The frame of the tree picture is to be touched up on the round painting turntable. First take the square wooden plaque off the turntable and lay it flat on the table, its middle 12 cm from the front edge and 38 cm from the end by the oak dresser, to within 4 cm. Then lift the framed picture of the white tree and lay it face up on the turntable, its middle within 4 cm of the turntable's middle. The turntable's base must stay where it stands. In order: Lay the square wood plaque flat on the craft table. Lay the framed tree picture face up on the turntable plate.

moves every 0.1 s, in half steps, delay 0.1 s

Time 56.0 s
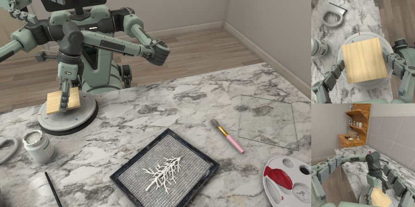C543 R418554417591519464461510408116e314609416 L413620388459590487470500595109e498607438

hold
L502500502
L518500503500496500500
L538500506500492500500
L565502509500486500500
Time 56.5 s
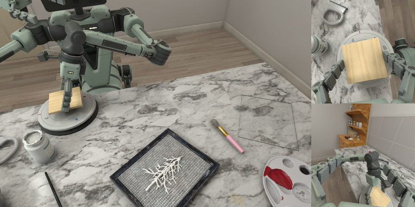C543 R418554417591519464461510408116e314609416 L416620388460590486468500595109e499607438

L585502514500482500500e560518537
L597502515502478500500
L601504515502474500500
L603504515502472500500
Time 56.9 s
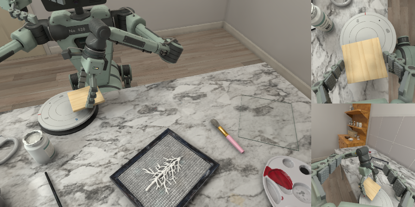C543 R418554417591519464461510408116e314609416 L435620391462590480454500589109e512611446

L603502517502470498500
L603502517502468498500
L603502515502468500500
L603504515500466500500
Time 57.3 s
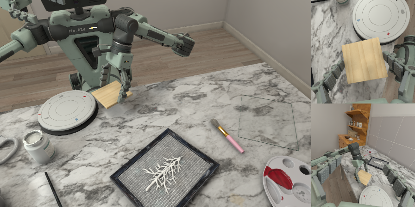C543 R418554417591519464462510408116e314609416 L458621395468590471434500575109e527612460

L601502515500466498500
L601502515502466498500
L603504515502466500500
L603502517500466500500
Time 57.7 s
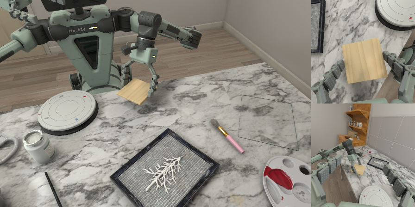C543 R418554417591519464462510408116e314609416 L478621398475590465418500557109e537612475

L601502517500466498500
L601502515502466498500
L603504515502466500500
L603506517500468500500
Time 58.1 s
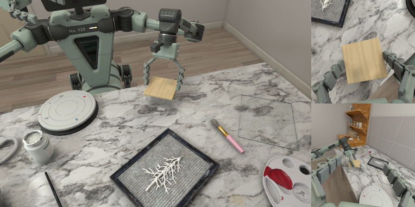C543 R418554417591519464462510408116e314609416 L504622402486591460405499531109e544611490

L603506517500470498500
L601510515500472498500
L595518515500474498500
L579524514500478498500
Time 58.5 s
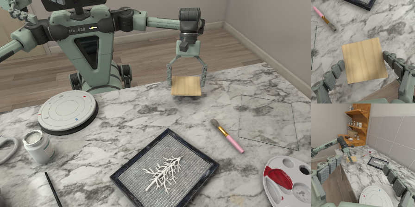C543 R418554417591519464462510408116e314609416 L524624405495591458401500511109e547610503

L561528511500484500500
L540530506500490500500
L524530503500492498500
L510526501502494498500
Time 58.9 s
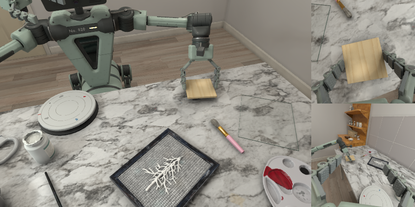C543 R418554417591519464461510408116e314609416 L539631408501591458400500497109e548609511

L504520502500496500500
L500516500
L500512500
L500506500
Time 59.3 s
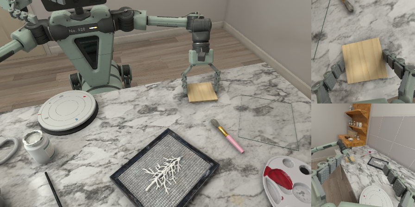C543 R418554417591519464461510408116e314609416 L540635408502591458400500495109e548610513

hold
hold
L500502500500500500510
hold
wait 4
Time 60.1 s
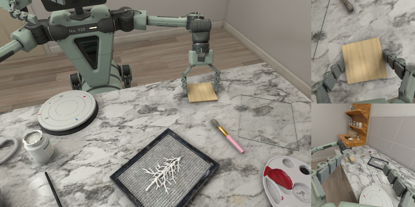C543 R418554417591519464461510408116e314609416 L540635408502590457400500495110e548610513

L500500500
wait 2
R482500499 L498480500500502500500
R462500500 L496458496500504500460
R440500499 L483446481500508498460
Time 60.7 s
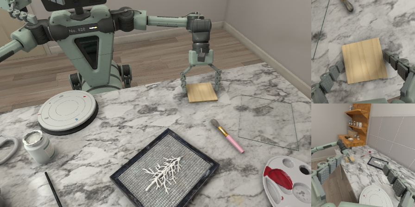C543 R416554417591519464461510408116e313609417 L540634408502590457400500495116e548610513

R424500498 L470450461500514498460
R414502494 L453460442500520496500
R412500496e452532544 L442470429500522494460
R412500496e464528540 L436482423500524494460
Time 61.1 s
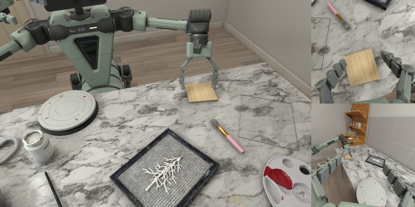C543 R400554417591518464462510408116e301615426 L533623400499590457400502506096e546610499

R418500496e472528533 L436488423498528494460
R436500497 L436492423498530494460
R456502496 L436496421498530494460
R476500497 L436498421496530494500
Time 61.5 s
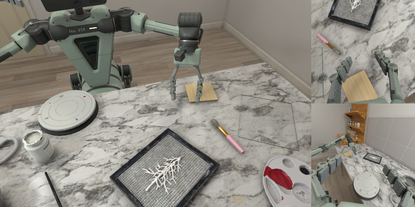C543 R383554416591518464462510408116e295621433 L519620383494591458404506527066e539610478

L436496423496530492500
L436496423496530492500
L436498423498530494500
L438498423498528494500
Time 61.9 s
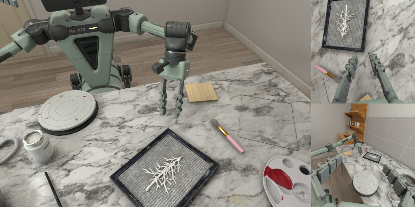C543 R380554416591519464462510408116e294622434 L506619368489591459412510546035e529607461

L438498421496526494500
L438500423496524496500
L442504429496520496500
L457512446496514496500
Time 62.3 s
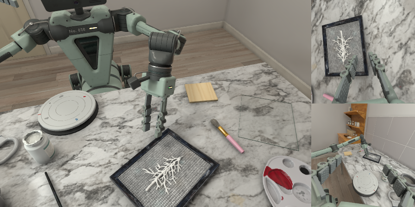C543 R380554416591519464461510408116e294622434 L490619348483591462426514566035e513602447

L474520465498508498500
L489516485498504500500
L498506494
hold
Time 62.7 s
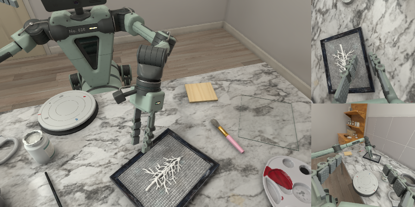C543 R380554416591519464461510408116e294622434 L483622340482591463432516572035e504599441

L502500500
L502502502
L504512504
L506522506500498500500
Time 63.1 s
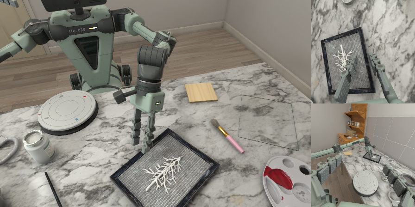C543 R380554416591519464462510408116e294622434 L484622340482591462432516571035e505600441

L504526506
L502524504
L502520500
L500516500
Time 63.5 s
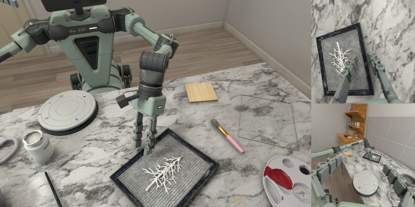C543 R380554416591519464462510408116e294622434 L485628341482591462431516571035e507604443

L500514500
L500510500
hold
hold
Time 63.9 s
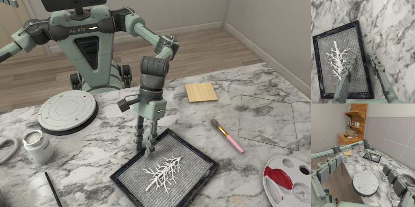C543 R380554416591519464462510408116e294622434 L485631341482591462431516571035e508605443

L500500500500500500465
hold
hold
hold
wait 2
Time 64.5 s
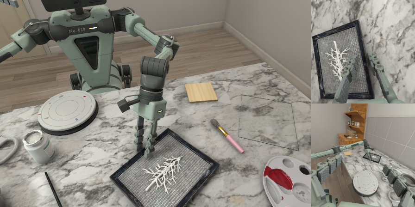C543 R380554416591519464462510408116e294622434 L485631341482591462431516571027e508605443

hold
hold
L500500500
L500494500
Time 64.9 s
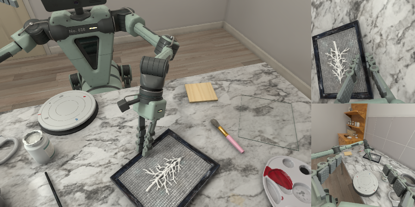C543 R380554416591519464462510408116e294622434 L485631341482591462431517571014e508605443

L500486500500500500500
L500472500
L498462500
L500458500
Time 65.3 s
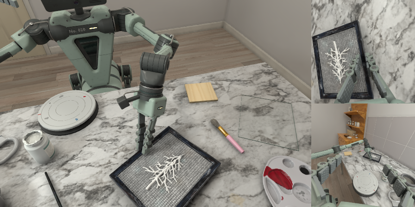C543 R380554416591519464462510408116e294622434 L485627341482591462431516571014e507603443

L500460500498500498500
L500468500
L500476500
L500488500
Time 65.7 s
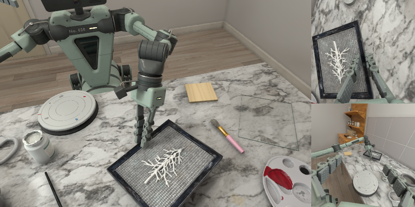C543 R380554416591519464462510408116e294622434 L485619341482591462431517571014e506598442

hold
hold
L501492514
L500488530498504500500
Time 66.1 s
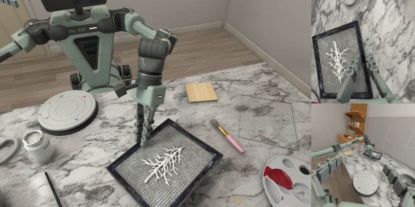C543 R380554416591519464462510408116e294622434 L484618341482591462431517571014e505598442

L498488548500506500500
L495494564500510500500
L492496581500512500500
L486496589502514500500
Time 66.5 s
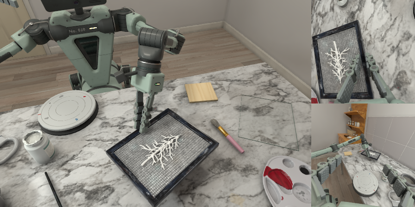C543 R380554416591519464462510408116e294622434 L484616353481590461435518574014e514601447

L481498591502516500500
L475500591502518500500
L470498590502518502500
L462496586502518502500
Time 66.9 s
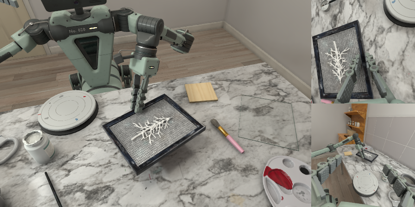C543 R380554416591519464462510408116e294622434 L480615371477590463443518580014e525606458

L454496582502520500500
L448498577502520500500
L440498571502520500500
L433498565502520500500e502498502
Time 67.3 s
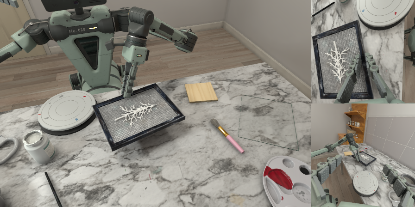C543 R380554416591519464462510408116e294622434 L468615391472590468456518588014e530609464

L427498558502520500500e500486498
L421496552500520500500
L414496544500520502500
R500502500 L414498536500518502500
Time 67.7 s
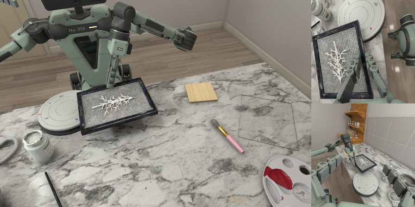C543 R380554416591519464462510408116e294622434 L451614404468591473470517594014e529607462

L413498528500518500500
L409498525500518500500
L409502517500516502500
L413506512498514502500
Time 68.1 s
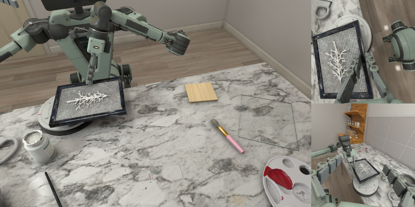C543 R380554416591519464461510408116e294622434 L432614410464591478483517597014e520606453

L424512508498510502500
L438516503498508500500
L454518500500506500500
L468518500500504502500
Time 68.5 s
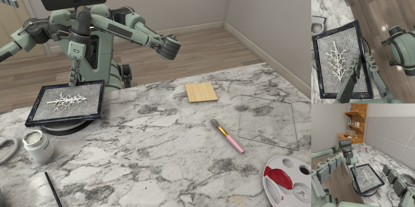C543 R380554416591519464461510408116e294622434 L416618411463591481491517598014e510605444

L484520501498504502500
L494520502
L500514500
L500510500
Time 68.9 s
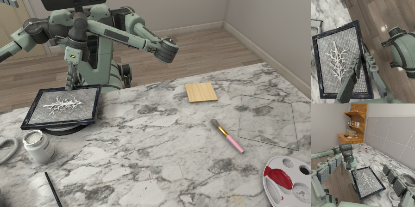C543 R380554416591519464461510408116e294622434 L412622411462591482493517598014e507608443

hold
hold
hold
L500500500500500500516
hold
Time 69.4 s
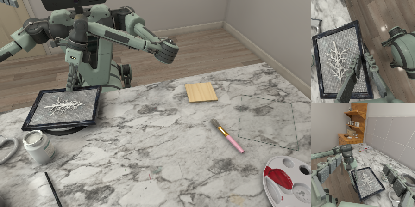C543 R380554416591519464462510408116e294622434 L412623411462591482493517598014e507609443

hold
hold
hold
hold
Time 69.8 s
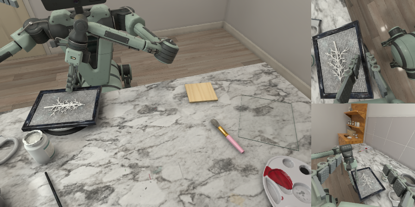C543 R380554416591519464462510408116e294622434 L412623411462591482493517598025e507609443

hold
hold
L500490500
L500472500
L500448502
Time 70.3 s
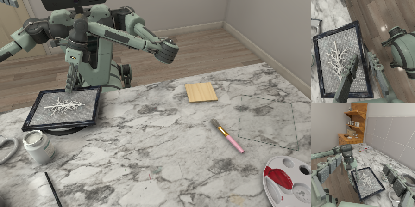C543 R380554416591519464462510408116e294622434 L412622411462591482493517598030e507608443

L502426504
L505416514500500500540
L510416530500500500540e504436506
L512430547500500500540e519430519
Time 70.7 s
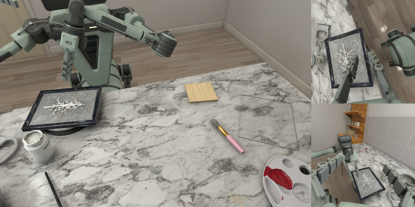C543 R380554416591519464462510408116e294622434 L413607413462590482493517598030e505599441

L517448565500500500540
L519466565500500500540
L517480553502500500540
L510488534502502500540
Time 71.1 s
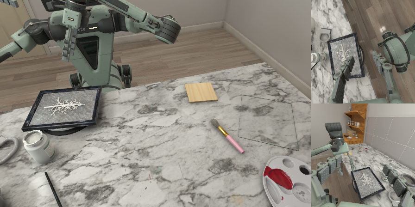C543 R380554416591519464462510408116e294622434 L416595424461590481493517598056e510588445

L503494514500502500540
L500500502500500500537
hold
hold
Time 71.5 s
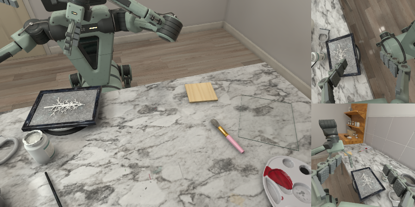C543 R380554416591519464462510408116e294622434 L418593430461590481493517598097e511586447

hold
L500500500
hold
hold
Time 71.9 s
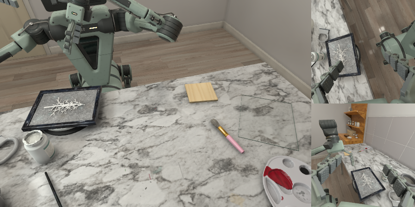C543 R380554416591519464462510408116e294622434 L418593430461590481493517598116e511587447

hold
hold
hold
hold
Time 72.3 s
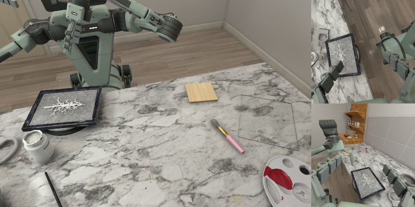C543 R380554416591519464462510408116e294622434 L418593430461590481493517598116e511587447

hold
hold
hold
hold
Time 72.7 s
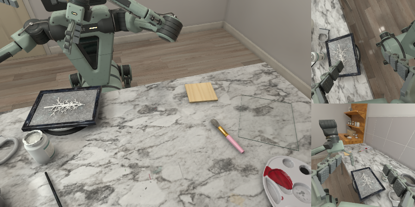C543 R380554416591519464462510408116e294622434 L418593430461590481493517598116e511587447

done
